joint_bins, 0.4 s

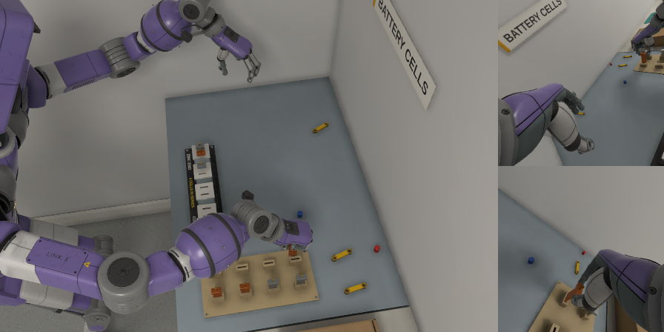R joints 111 29 -93 60 -117 50 -138, 719 -178 109, 0 0 -100, 100 0 0, 11, tips 15 27 124, 15 63 126, 6 44 66, -10 40 58. L joints 96 36 -25 76 57 -92 -8, 644 271 291, 0 0 -100, -91 42 0, 59, tips 15 -10 124, 24 -84 125, 7 -84 125, -10 -40 66. Torso joints 395. Base. Camera 574 -674 1179, 5 58 -82, 99 -14 -4

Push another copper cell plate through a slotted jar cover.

135 131 123 190 100 159 187 0 128 128 128 128 128 128 128 128 127 128 128 128 128 128 128 128 128 128 128 156 128 128 128 128 128 128 128 128 128 128 128 128 128 128 128 128
